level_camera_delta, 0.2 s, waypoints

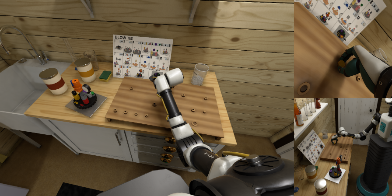R 117 574 570, 0 100 0, 7 0 100, 21, tips 15 29 124, 24 65 125, 6 65 125, -10 40 64, -21 39 58. Base. Head -21 48. Camera 1548, 0 75 67, 100 0 0

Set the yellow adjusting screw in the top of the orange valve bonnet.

R500496500500500500485t501514496i499493498m500493498r500500497l501501497 B500500500
